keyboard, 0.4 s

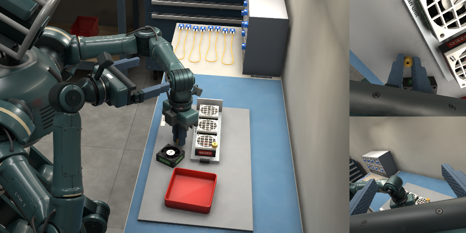R -47 560 963, 79 7 61, 60 8 -79, 110. L 34 891 1145, 0 100 0, 63 0 -78, 15. Base. Camera 917, 1 58 82, 100 -2 0

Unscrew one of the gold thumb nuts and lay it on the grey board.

L> f2 x15
